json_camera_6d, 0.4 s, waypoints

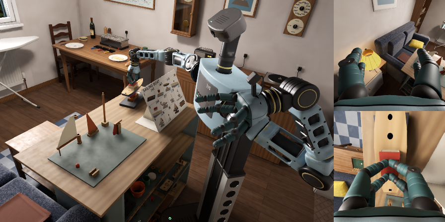R -249 -216 1714, -15 82 56, 93 31 -21, 0, tips 18 -7 131, 19 5 131, -19 5 131, -19 -6 131. L 100 21 554, -96 28 1, -16 -56 81, 112, tips 19 66 131, 19 -66 131, -19 -66 131, -19 66 131. Base. Camera 924, 8 -84 -54
{"right": {"position": [-0.249, -0.216, 1.714], "rotation": [0.340, -0.487, 0.805, 0.928, 0.309, -0.206], "gripper": 0.000, "thumb": [0.018, -0.007, 0.131], "index": [0.019, 0.005, 0.131], "middle": [-0.019, 0.005, 0.131], "ring": [-0.019, -0.006, 0.131]}, "left": {"position": [0.100, 0.021, 0.554], "rotation": [-0.237, -0.776, -0.585, -0.156, -0.564, 0.811], "gripper": 0.112, "thumb": [0.019, 0.066, 0.131], "index": [0.019, -0.066, 0.131], "middle": [-0.019, -0.066, 0.131], "ring": [-0.019, 0.066, 0.131]}, "base": [0.000, 0.000, 0.000]}

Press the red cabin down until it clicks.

{"right": {"position": [-0.250, -0.202, 1.723], "rotation": [0.337, -0.486, 0.806, 0.930, 0.308, -0.202], "gripper": 0.000, "thumb": [0.018, 0.001, 0.127], "index": [0.019, -0.007, 0.124], "middle": [-0.019, -0.006, 0.124], "ring": [-0.019, 0.007, 0.124]}, "left": {"position": [0.101, 0.022, 0.553], "rotation": [-0.236, -0.775, -0.586, -0.156, -0.565, 0.810], "gripper": 0.112, "thumb": [0.019, 0.066, 0.131], "index": [0.019, -0.066, 0.131], "middle": [-0.019, -0.066, 0.131], "ring": [-0.019, 0.066, 0.131]}, "base": [0.000, 0.000, 0.000]}
